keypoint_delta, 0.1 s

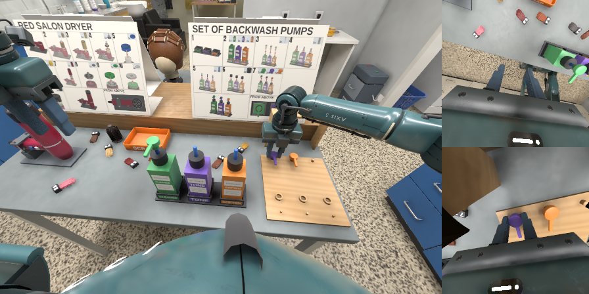R 185 438 389, 1 100 0, 100 -1 -8, 26. L -323 207 251, 0 100 1, 100 0 -3, 44. Base. Head 5 46. Camera 464, 0 72 69, 100 0 0

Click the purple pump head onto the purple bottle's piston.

R496472498516499498484500500 L500500500 B500500500
